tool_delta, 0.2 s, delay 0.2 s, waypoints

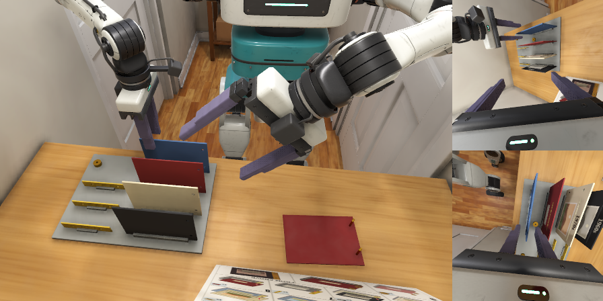R -191 550 518, 0 100 0, -11 0 -99, 40. L -20 399 337, -72 70 6, 69 72 -5, 128. Base. Camera 686, -1 76 65, 100 2 0

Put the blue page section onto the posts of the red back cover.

R500500532500499501500 L500500500 B500500500
